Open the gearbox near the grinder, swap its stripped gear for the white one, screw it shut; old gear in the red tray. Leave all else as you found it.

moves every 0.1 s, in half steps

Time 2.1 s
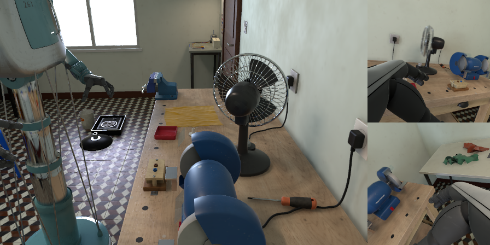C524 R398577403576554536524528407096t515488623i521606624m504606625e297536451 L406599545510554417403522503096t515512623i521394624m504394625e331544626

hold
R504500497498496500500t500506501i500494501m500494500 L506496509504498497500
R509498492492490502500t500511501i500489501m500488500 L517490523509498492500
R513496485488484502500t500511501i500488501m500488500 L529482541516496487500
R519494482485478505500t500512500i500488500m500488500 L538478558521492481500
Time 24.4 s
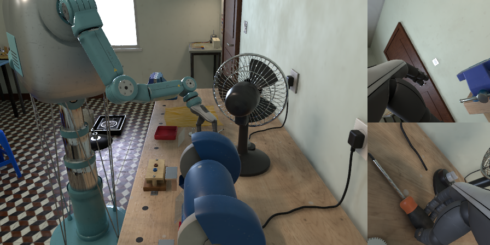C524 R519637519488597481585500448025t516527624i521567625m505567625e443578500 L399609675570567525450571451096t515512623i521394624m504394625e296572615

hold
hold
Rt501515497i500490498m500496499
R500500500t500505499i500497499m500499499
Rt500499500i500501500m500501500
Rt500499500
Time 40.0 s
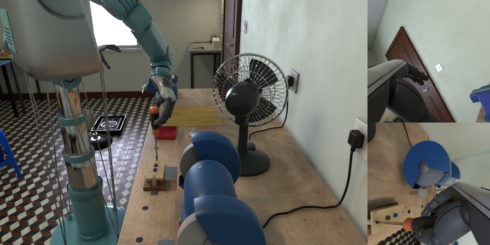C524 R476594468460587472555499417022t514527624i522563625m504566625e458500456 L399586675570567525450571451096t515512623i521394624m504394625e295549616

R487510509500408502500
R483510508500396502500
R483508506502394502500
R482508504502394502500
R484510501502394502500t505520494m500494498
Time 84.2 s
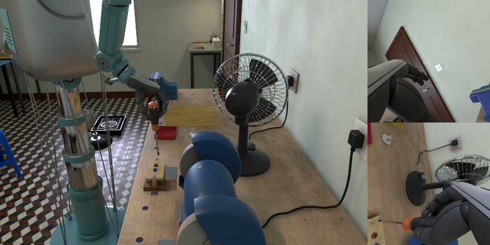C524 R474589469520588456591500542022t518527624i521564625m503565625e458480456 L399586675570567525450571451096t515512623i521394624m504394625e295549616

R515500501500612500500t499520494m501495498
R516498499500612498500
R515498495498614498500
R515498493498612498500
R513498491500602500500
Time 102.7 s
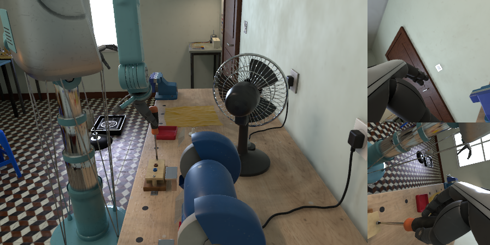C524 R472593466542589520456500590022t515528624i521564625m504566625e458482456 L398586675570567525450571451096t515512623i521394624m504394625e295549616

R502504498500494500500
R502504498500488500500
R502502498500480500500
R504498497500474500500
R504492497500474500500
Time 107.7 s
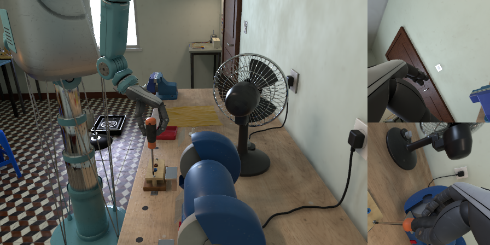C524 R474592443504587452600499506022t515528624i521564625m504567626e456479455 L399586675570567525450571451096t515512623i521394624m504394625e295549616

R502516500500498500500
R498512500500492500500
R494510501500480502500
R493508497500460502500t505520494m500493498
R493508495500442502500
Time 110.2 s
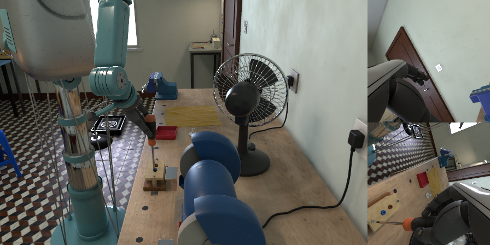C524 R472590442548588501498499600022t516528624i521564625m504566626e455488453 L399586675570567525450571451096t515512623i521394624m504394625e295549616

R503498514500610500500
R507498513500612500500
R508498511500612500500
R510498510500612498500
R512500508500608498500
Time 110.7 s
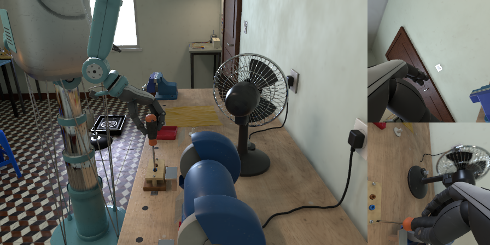C524 R474590443530588462580499560022t516528624i521564625m504566626e457478455 L399586675570567525450571451096t515512623i521394624m504394625e295549616

R513500503500604500500
R514498499500602500500
R512498500500602500500
R511500496498604500500
R511500494498606500500
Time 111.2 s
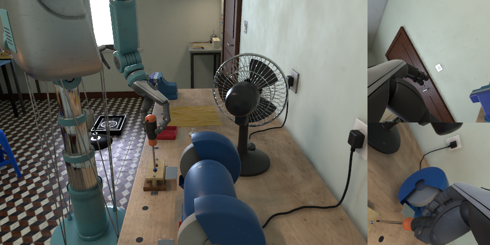C524 R475590443481588456591500460022t516528624i521564625m504566626e456477455 L399586675570567525450571451096t515512623i521394624m504394625e295549616

R511500492498602500500
R508498490498594500500
R506498491500578500500t501520494
R503500493500558500500
R501502496500538500500
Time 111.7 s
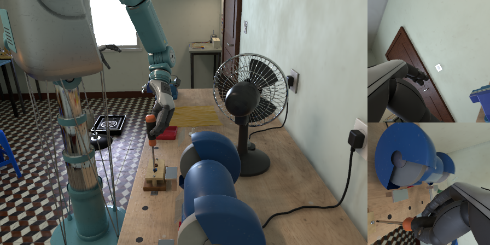C524 R476590442456587479542500409022t516528624i521564625m504566626e457483455 L399586675570567525450571451096t515512623i521394624m504394625e295549616

R500506498
R500506498
R500504498498500498500
R500500500
hold
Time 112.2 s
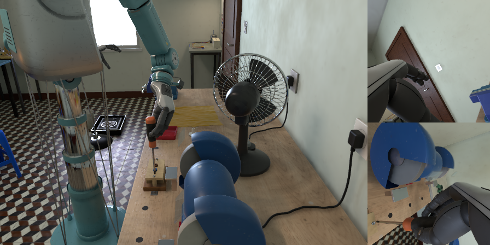C524 R476591442456588481539499408022t516528624i521564625m504566626e458485455 L399586675570567525450571451096t515512623i521394624m504394625e295549616

hold
R500500500502500502500
R500500500503500504500t500520494m500494497
R500504498
R500508500
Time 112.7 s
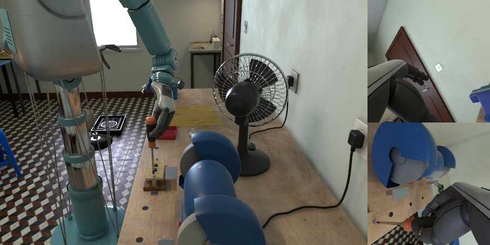C524 R476592442455587482539501408022t515528624i521564625m504566625e458485455 L399586675570567525450571451096t515512623i521394624m504394625e295549616

R498512500
R498514500
R500510502502492500500
R499508504502480500500
R495506505500460500500
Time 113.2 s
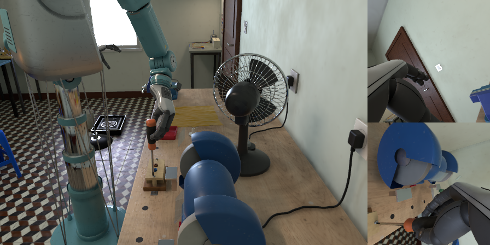C524 R476593442456587479545501411022t514528624i521564625m503567625e458486455 L399586675570567525450571451096t515512623i521394624m504394625e295549616

R493506507500444502500
R493506507502434502500
R491506508502430500500
R489506506502428500500
R489506506502434502500
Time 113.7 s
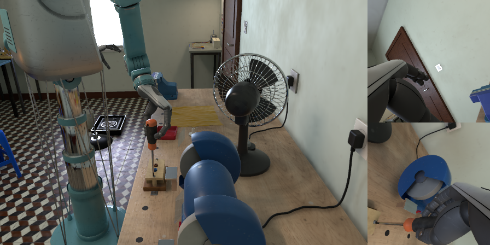C524 R475593443478587456590500456022t514528624i521564625m503567625e457482455 L399586675570567525450571451096t515512623i521394624m504394625e295549616

R493506506502458502500
hold
hold
R496506501500500502500
Rt504519494
hold
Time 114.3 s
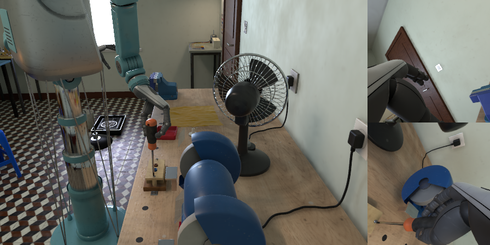C524 R475593443483587454595501468022t514528624i521564625m503567625e457481455 L399586675570567525450571451096t515512623i521394624m504394625e295549616

R498506500
R498498500
R498488500
R500482500500508500500
R502482500500512500500
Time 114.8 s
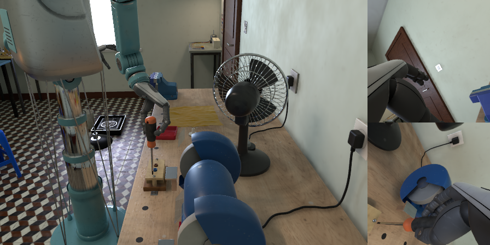C524 R475591443482587455593501464022t515528624i521564625m504566625e457478455 L399586675570567525450571451096t515512623i521394624m504394625e295549616

R502492500500510500500
R500502500500504500500
hold
hold
hold
hold
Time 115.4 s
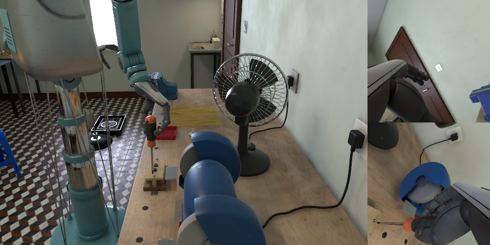C524 R475591443480587455592501462022t515528624i521564625m504566625e457478455 L399586675570567525450571451096t515512623i521394624m504394625e295549616

R502500500502500500500
R502502500506500499500
R502506502
R502508502
R500512502
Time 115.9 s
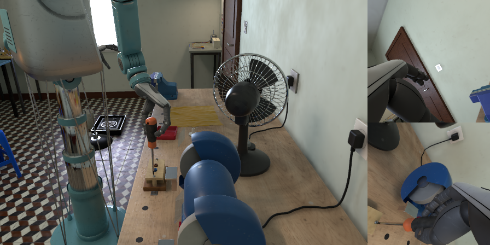C524 R475592443481589458592502462022t515528624i521564625m504566625e457479455 L399586675570567525450571451096t515512623i521394624m504394625e295549616

R500514500500498500500
R498510500500492500500
R496506501500480500500
R494504501500458500500
R490504502500438500500
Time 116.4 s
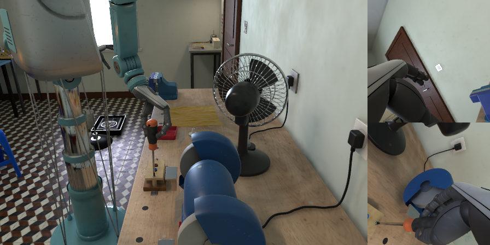C524 R475594443488588455597501478022t515528624i521564625m504566625e457480455 L399586675570567525450571451096t515512623i521394624m504394625e295549616

R488504500500420500500
R485502499500408502500
R485502497500402502500
R485504495500400502500
R484504493500402502500
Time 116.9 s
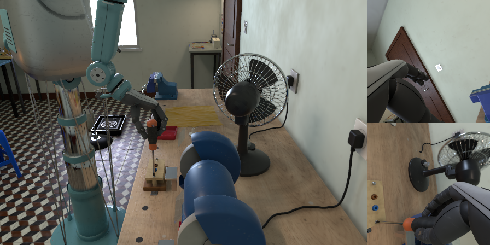C524 R474594443526588460582502557022t515528624i521564625m504566625e456481454 L399586675570567525450571451096t515512623i521394624m504394625e295549616

R486504493502402502500
R490504490502402502500
R491504487500400502500
R495504485498400502500
R497504486500404500500
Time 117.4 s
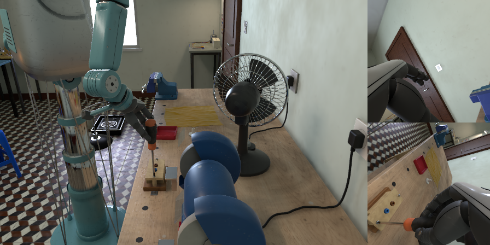C524 R472594442546589497504501600022t515528624i521564625m504566625e455488453 L399586675570567525450571451096t515512623i521394624m504394625e295549616

R500504488500416500500
R502504489498432500500
R503504493498460500500
hold
R502504500500498500500
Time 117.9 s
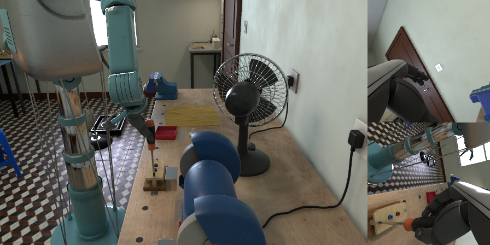C524 R472594441542589519456502590022t515528624i521564625m504566625e454495453 L399586675570567525450571451096t515512623i521394624m504394625e295549616

hold
Rt501520494m501495499
R502502502
R502490502
R502480502500504500500
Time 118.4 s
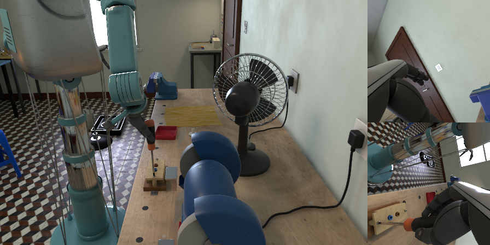C524 R472593441542589519456501590022t515528624i521564625m504566625e455494453 L399586675570567525450571451096t515512623i521394624m504394625e295549616

R503478504500524500500
R500484508500548500500
R498490511500578498500
R501496514500600498500
R505498513500610500500
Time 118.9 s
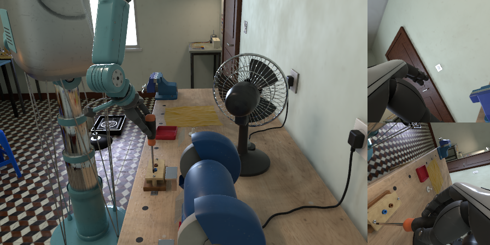C524 R472590442546589494509502600022t515528624i521564625m504567625e456484454 L399586675570567525450571451096t515512623i521394624m504394625e295549616

R509498513500612500500
R508498511500612500500
R510500510500612498500
R512500508500608498500
R513498503500604500500
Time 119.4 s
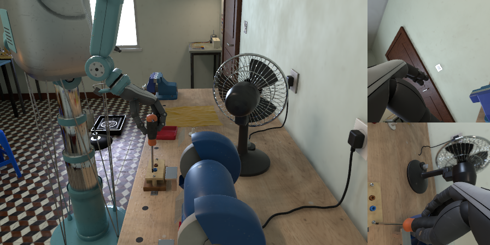C524 R474590444523588459586501551022t514528624i521564625m504567626e457476455 L399586675570567525450571451096t515512623i521394624m504394625e295549616

R514498499500602500500
R514498497500602500500
R513500495498604500500
R511500492498606500500t503520494m500493498
R510498490498602498500
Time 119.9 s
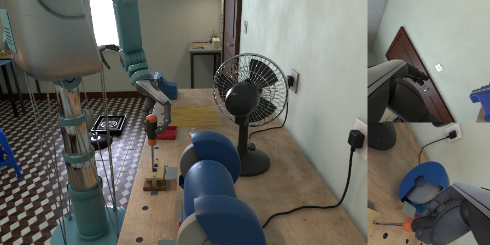C524 R476590443475588460587502450022t514528624i521564625m504567626e457477455 L399586675570567525450571451096t515512623i521394624m504394625e295549616

R508498490498594498500
R504500491500578500500
R503500493500558500500
R501502496500536500500
R500506498500516500500
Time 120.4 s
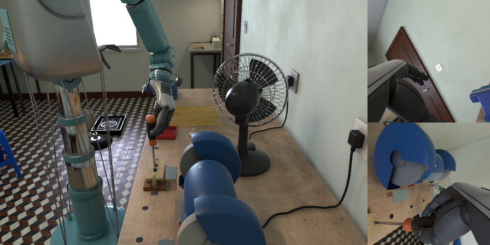C524 R476590442457588483540502408022t515528624i521564625m504566626e458483455 L399586675570567525450571451096t515512623i521394624m504394625e295549616

R500506498
R500502500498500500500
hold
R500500500
hold
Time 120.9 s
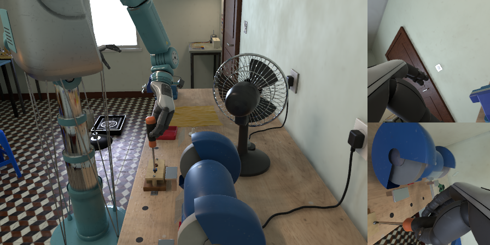C524 R476591442456588483538501408022t515528624i521564625m504566626e458484455 L399586675570567525450571451096t515512623i521394624m504394625e295549616

R500502500
R498504500
R498510500
R500514500
R500514500500496500500
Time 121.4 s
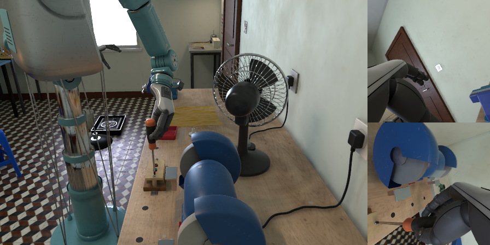C524 R476593442456588483538501408022t515528624i521564625m504566626e458486455 L399586675570567525450571451096t515512623i521394624m504394625e295549616

R498508502500490500500
R497508505500472500500
R495508507502450500500
R492508510502428500500
R490506510500410502500
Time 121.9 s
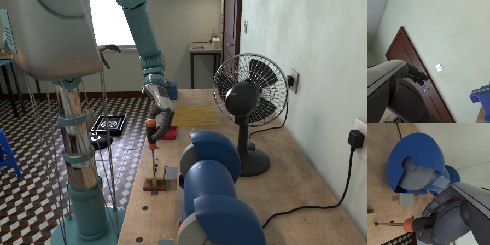C524 R476593442466588468568500427022t514528624i521564625m504567626e458483455 L399586675570567525450571451096t515512623i521394624m504394625e295549616

R487506509500402502500
R487508507502400502500
R485506507502398502500
R483506506502398502500
R482506502502398502500
